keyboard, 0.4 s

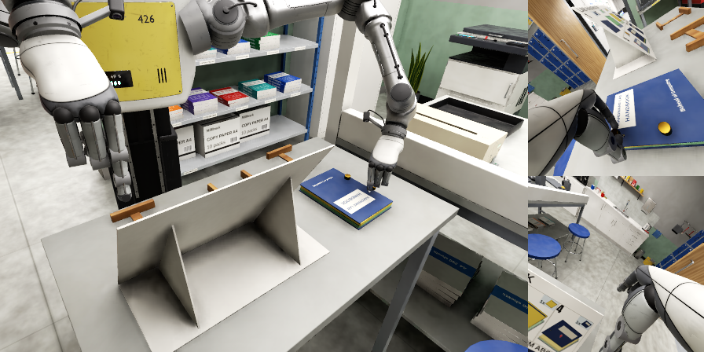R -179 218 342, 0 100 0, 59 0 -81, 71, tips 9 -10 133, 17 107 136, 7 47 81, -11 43 72. L 326 522 764, -1 100 -3, 44 3 90, 4, tips 17 -36 122, 19 -64 124, 7 -47 72, -11 -45 64. Base. Camera 565, 2 55 84, 100 -4 0

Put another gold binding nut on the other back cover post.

L> a1 f9 x4 thumb 0 1 1
